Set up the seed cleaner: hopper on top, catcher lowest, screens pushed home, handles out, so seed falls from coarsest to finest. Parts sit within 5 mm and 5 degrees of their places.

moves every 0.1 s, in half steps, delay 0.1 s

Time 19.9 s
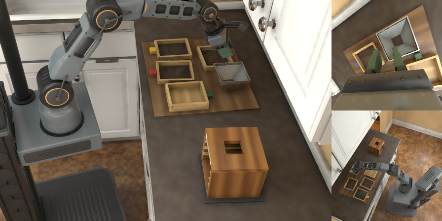C544 R570723555550586503488511401030e463667528

R526514524487470485500
R517514517489474487500
R511514509493480488500
R506516504495488492500
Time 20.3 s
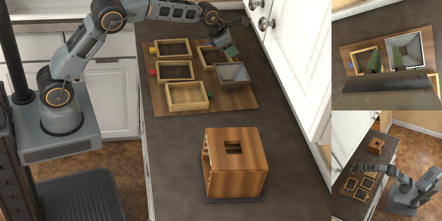C544 R575726560558581507509502400030e467669531

R506520500
R504516500500498500500
hold
hold
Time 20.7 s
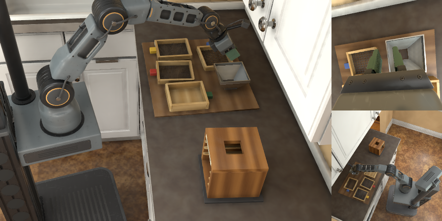C544 R576730560559580508514500401030e467670531

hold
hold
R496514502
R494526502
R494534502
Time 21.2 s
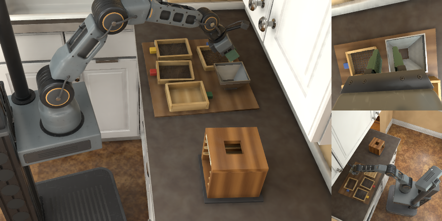C544 R575732560559580508513500401030e467670531

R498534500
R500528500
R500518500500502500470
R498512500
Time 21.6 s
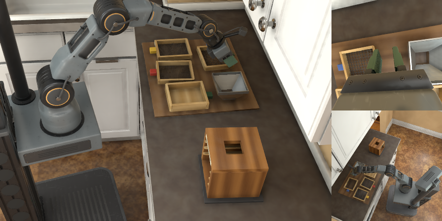C544 R575738561559580508513500401030e468671531

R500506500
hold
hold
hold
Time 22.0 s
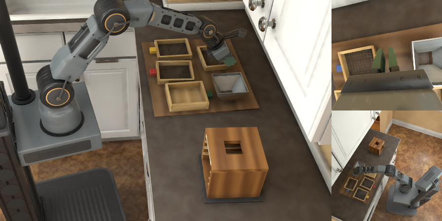C544 R575739561559580508513500401007e469671532

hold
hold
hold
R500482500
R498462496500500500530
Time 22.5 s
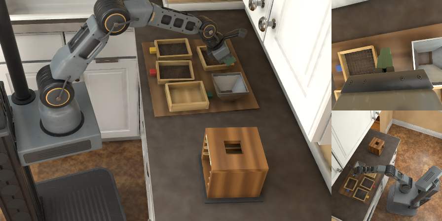C544 R575739561559580508513500401000e469671532

R493452480
R488454463
R480472441
R478492431500502502500
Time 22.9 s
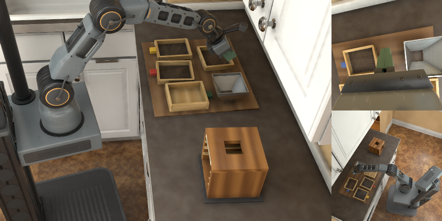C544 R573729555559580508513500401007e463666527

R484504443
R494508466
R499506486
hold
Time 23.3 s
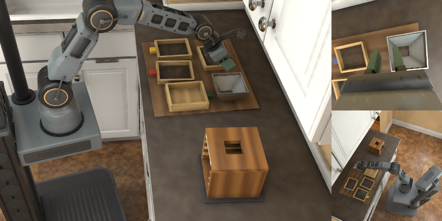C544 R570730545559581507512501401030e461664524

R502502500
hold
hold
hold
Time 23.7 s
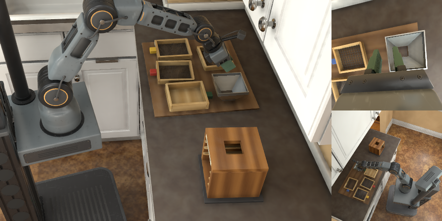C544 R570730545558581507512500401030e461664524

R504512504
R510524505
R510532503500502500500
R506532502
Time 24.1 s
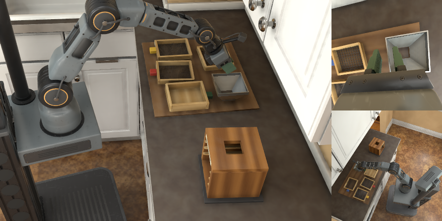C544 R572734545558581507512500401030e463666525

R502528500
R500520500500500500470
R500512500
R500506500
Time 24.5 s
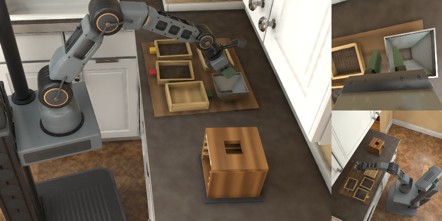C544 R572739545558581507511500401026e465667525

hold
hold
hold
hold
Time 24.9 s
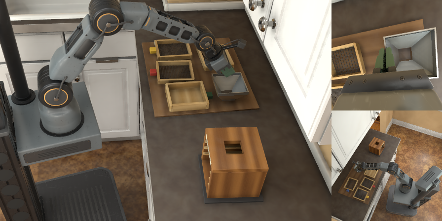C544 R572739545559581507511500401003e465667525

hold
hold
R500482500
R500462496
R496438476
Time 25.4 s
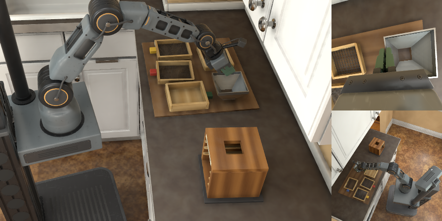C544 R572737545558581507511500401003e465667525

R493428452500502498500
R492432430
R491442418498502500500
R490448410498502500500
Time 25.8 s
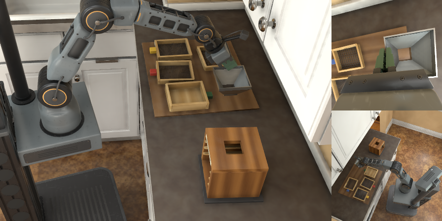C544 R570721531559581506510500400003e458662519

R488448409500502498500
R488448409500504498500
R488450409
R490450408498504500500
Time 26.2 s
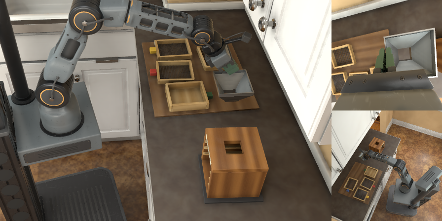C544 R567710511560580505508501400003e453659513

R490452408
R488456407
R488460405500502500500
R488468403500504498500
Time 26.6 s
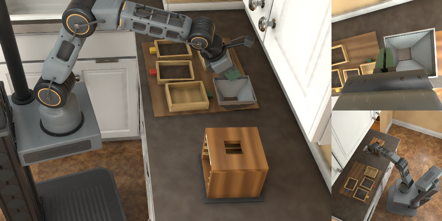C544 R564700491560580504506501400003e451659508

R490478400
R489488398498502500500
R489498398
R492506406
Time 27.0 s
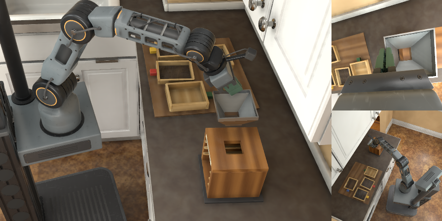C544 R561697469560580503505500400003e453660501

R493510418500502500500
R496512442
R502510466
R503506486
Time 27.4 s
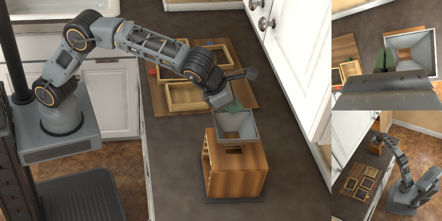C544 R560699456560580503505501400003e455663496

hold
R500500500
R500498500498500498500
R500500500
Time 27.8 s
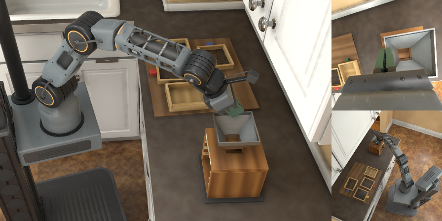C544 R560700455561580503504500400003e456663495

hold
hold
hold
R504508502498500502500
R510518503496500502500
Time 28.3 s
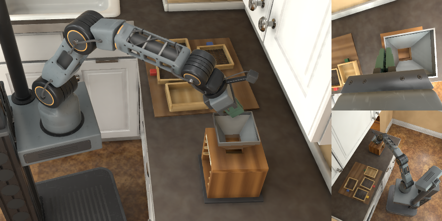C544 R560700455561579502504500400003e455663495

R508526503494500502500
R502526500
R500520500
R500518500
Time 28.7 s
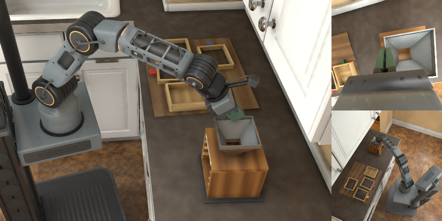C544 R562706455560580500504497400003e457664496

R500512500
R498506500500502500527
hold
R500502500500500500500
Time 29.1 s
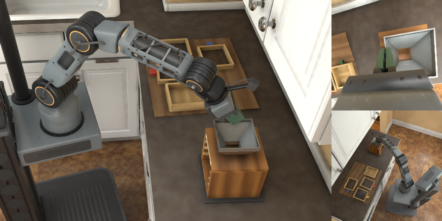C544 R562708456560580500504497400003e457664496

hold
hold
hold
hold
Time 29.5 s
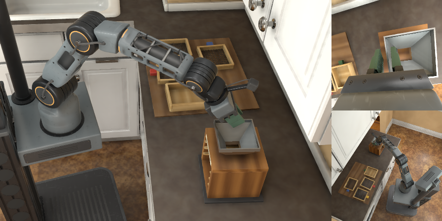C544 R562708455560580500504497400027e457664496

hold
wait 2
R500484500
R500470502500496500500
R499468510500486500500
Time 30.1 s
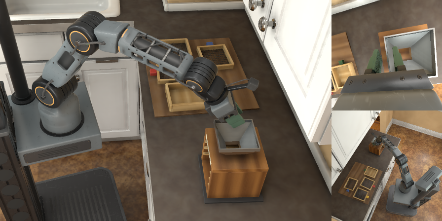C544 R562707455560580500504497400030e457664496

R497476520500476502528
R496488538500468502500
R493502555500464502500
R492516567498462502500
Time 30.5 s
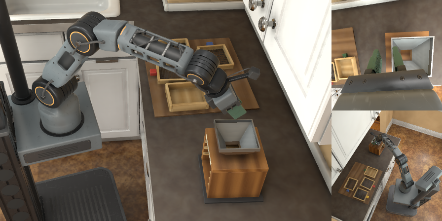C544 R561702460558581510520497402030e457664495

R493524571498462502500
R493530571500462502500
R491532571500462502500
R490532569500462502500
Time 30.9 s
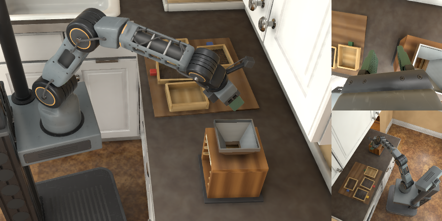C544 R560707477551581527550497414057e457663499

R490534569500462500500
R490536569500462502500
R488536569500460502500
R488538569500460502500
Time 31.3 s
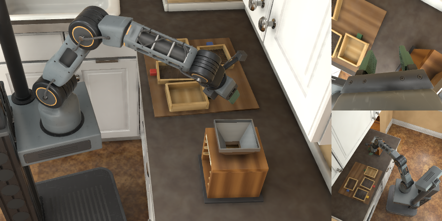C544 R558714492541582540573497431058e458663502

R488538569500462502500
R490538567500462502500
R488538565500462502500
R490538563500462502500
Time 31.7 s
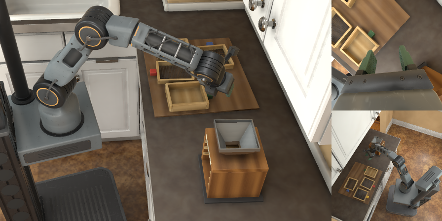C544 R556722505528582549588498453058e461665504

R488538565500462502500
R488538565498462502500
R488538563498462500500
R490540557500462500500
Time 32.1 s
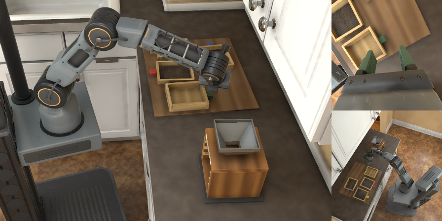C544 R554730520512583555598499480058e467668507

R489540549500464502500
R492536535500470502500
R495530520500476502500
R497528510500486500500
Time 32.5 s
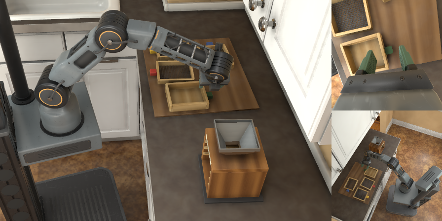C544 R552739530497583556600500506058e472672510

R498524506500496500500
R498514502
R500506500500500500500
hold
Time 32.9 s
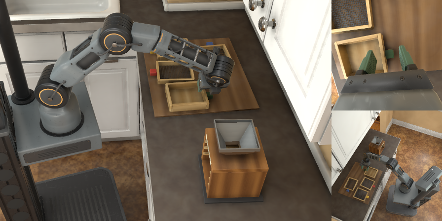C544 R551744532493583556599500513058e475674511

hold
hold
R500510504
R499522508
R499530508
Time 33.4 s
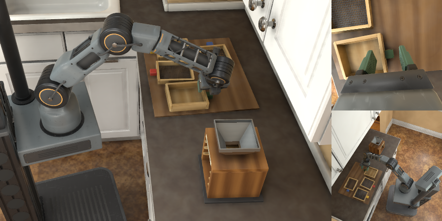C544 R551745532493583556599500513058e475675511

R498530504
R500524500
R500518500500498500460
R500510500500500500460
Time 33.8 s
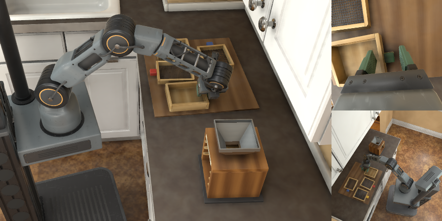C544 R551751533493583556599500513058e476676511

R500504500500500500460
hold
R500502500500500500460
R500502500500500500460
